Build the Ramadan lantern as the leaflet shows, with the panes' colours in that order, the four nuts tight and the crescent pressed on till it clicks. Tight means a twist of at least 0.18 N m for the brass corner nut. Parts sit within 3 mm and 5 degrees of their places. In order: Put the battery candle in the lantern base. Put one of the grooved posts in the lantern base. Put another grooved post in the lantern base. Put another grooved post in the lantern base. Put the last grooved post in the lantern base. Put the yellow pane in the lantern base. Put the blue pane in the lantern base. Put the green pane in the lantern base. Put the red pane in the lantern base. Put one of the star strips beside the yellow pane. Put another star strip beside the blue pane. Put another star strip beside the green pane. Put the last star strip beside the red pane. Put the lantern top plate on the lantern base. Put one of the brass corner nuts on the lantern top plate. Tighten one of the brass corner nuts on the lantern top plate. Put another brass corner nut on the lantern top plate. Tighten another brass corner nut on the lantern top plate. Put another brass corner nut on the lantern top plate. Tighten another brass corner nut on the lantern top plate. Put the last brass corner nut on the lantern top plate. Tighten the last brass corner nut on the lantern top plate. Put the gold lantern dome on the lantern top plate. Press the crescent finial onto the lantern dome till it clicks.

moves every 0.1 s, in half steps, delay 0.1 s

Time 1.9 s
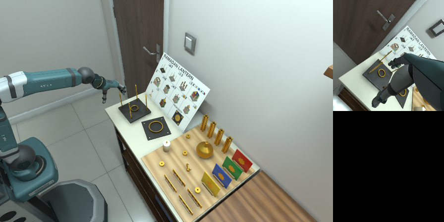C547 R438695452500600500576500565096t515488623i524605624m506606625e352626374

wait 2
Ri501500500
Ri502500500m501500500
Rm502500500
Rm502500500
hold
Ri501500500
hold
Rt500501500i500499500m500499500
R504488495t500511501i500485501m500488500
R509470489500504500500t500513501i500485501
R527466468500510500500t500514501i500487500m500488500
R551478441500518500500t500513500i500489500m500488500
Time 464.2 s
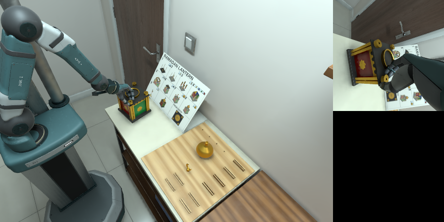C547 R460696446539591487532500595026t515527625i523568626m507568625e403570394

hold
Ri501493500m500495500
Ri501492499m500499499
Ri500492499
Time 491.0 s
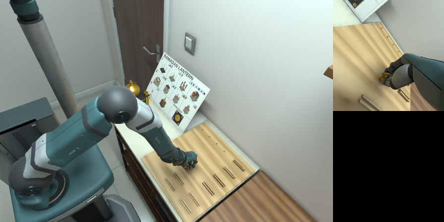C547 R538729365510598485583500556002t515538624i524555626m506555626e476596340

Rt502515495i499494498m499493497
R499490502m499492496
R499474502
R499454502
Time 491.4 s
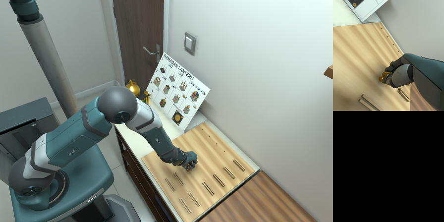C547 R538728365509598485583500556000t516541624i524556625m506555626e476596340

R497438503
R489420509500498500500
R479404519500494500500
R471392525500492500500
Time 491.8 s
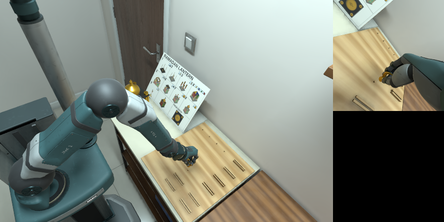C547 R537716366510598485583500556000t516541624i524556625m507554626e469587338

R468388528500492500500
R468388528500492503500
R470388529500492503500
R470390529499492502500
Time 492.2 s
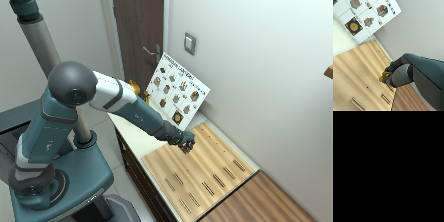C547 R531694371511598486580500560000t516541624i524556625m507554625e453574335

R468388528500492500500
R468390528500492500500
R471392528500492500500
R475420526499494502500
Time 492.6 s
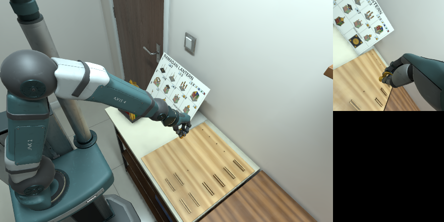C547 R525671376512598487576500565000t516541624i524556625m507554625e437565329

R481462518500496503500
R490496512
R495504506500498500500
R499502502
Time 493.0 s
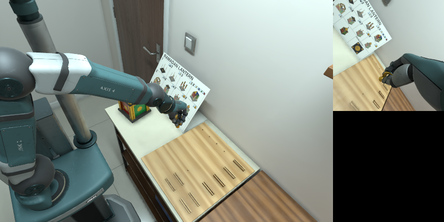C547 R521661380511599487574500567000t516541624i524556625m507554625e430563327

hold
R500500500
B498500500
B490500500
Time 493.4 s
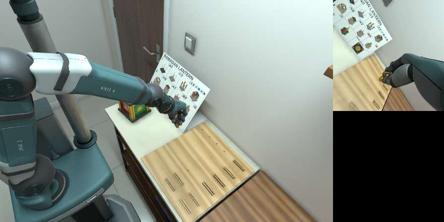C547 R521662380512598487573500568000t516541624i524556625m507554625e430563327

B479500500
B468500500
B458500500
Rt501513495 B449500500
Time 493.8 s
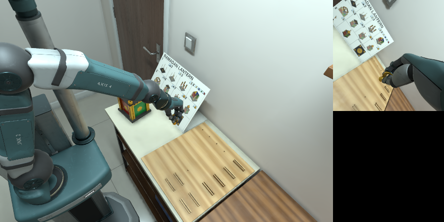C547 R516662386512598487573500568000t516541624i524556625m507554625e426563333

B441500500
B435500500
B431500500
B429500499
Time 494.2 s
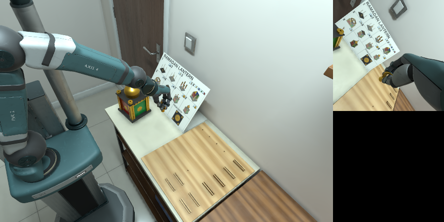C547 R503662405512598487573500568000t516541624i524556625m507554625e413563352

B429500499
B431500499
B434500500
B439500500
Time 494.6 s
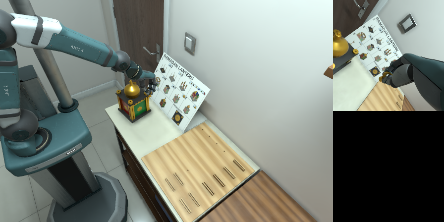C547 R487662429512598487574500568000t516541624i524556625m507554625e397563376

B446500500
B455500500
B465500500
B476500500
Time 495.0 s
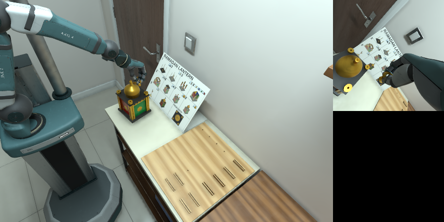C547 R474662448512598487574500568000t516541624i524556625m507554625e384563395

Rt500512496i498493498m499492496 B487500499
hold
hold
hold
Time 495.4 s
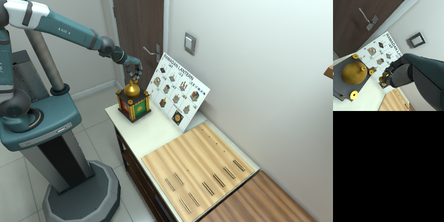C547 R471662453512598487574500568000t515541624i523556625m506554625e380563400

hold
hold
B504500503
B515500512
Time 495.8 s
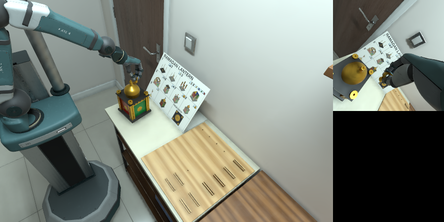C547 R471662453512598487574500568000t515540625i523555625m506554625e380563400

B530501525
B544501537
R503500497 B554502544
B561503549
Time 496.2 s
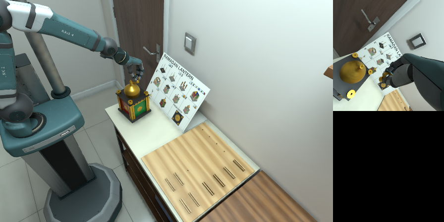C547 R473662451513598488569500572000t515540625i523555625m506554625e387563393

B564503553
B562503549
B556502545
B545502536
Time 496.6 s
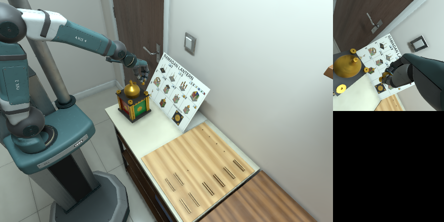C547 R481662448514598490558500581000t515540625i523555625m506554625e403563379

B532501525
B517500513
R498500499
hold
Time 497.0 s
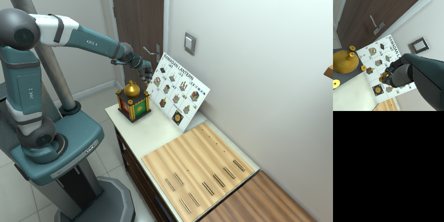C547 R485662447515599491552500586000t515540625i523555625m506554625e413563371

hold
hold
hold
B500500496
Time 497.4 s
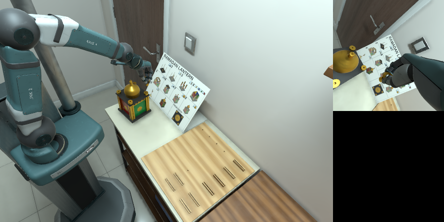C547 R485662447515598491552500586000t515540625i523555625m506554625e413563371

B500500488
B500500475
B500500463
R501500498 B500500452
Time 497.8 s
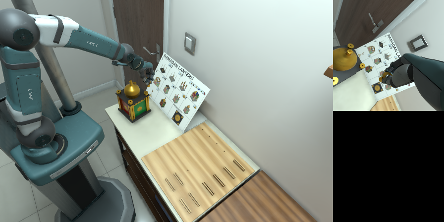C547 R488662444515598490554500584000t515540625i523555625m506554625e413563370

B500500443
B500500434
R500498497 B500500427
B500500422
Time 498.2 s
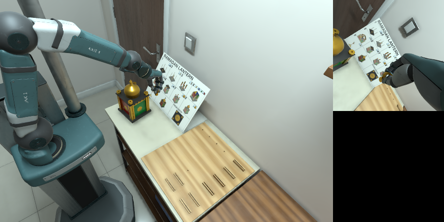C547 R499662427513598488567500574000t515540625i523555625m506554625e414563366

B500500419
B500500417
B500500417
B500500419
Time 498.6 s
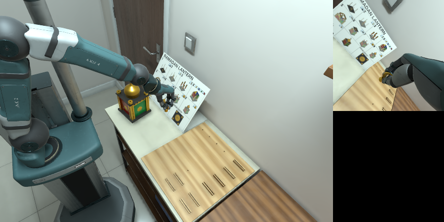C547 R510662399510598485582500557000t515540625i523555625m506554625e413563359

B500500423
B500500428
B500500435
B500500444
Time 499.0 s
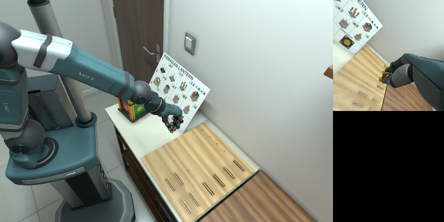C547 R515662371506598484593500538000t515540625i523555625m506554625e412563353

R500500500 B500500454
B500500465
B500500477
R499500502 B500500489
